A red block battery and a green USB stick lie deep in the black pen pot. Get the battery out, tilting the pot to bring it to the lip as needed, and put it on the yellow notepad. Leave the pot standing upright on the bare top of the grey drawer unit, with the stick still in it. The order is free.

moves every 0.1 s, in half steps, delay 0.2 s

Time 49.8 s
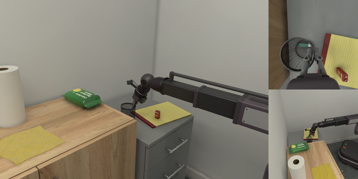C521 R503632524465588532568500574005e539589490

hold
hold
hold
hold
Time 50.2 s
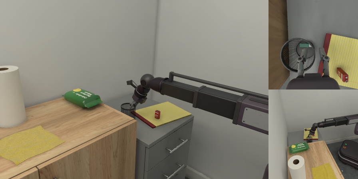C521 R503632524464588532568500574032e539589490

hold
R500496500
R500484500e500484500
R500468500e500468500
R502454500e502458498
R502444500e504454498
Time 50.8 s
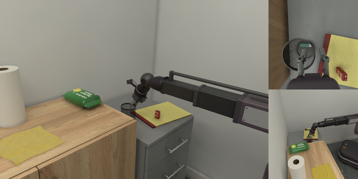C521 R503630524465588532568500574032e539588490

R500442502e504454496
R500444500e502456498
R500444500e500456498
R500446500e500456500
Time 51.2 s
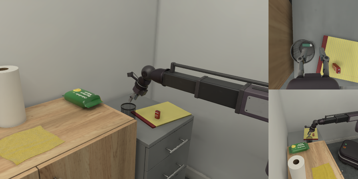C521 R503619524463587533568500574032e539578490

R500448500e498456500
R500456500e496456502
R500470500e496466504
hold
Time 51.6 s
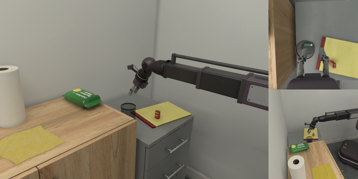C521 R503610524464587533568500574032e539568490

hold
hold
hold
hold
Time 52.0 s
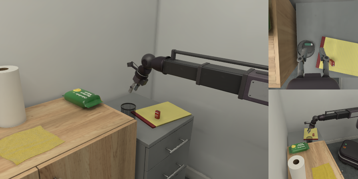C521 R503607524465588532568500574032e539564490

hold
hold
hold
hold
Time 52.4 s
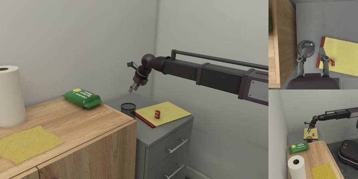C521 R503607524465588532568500574032e539564490

hold
hold
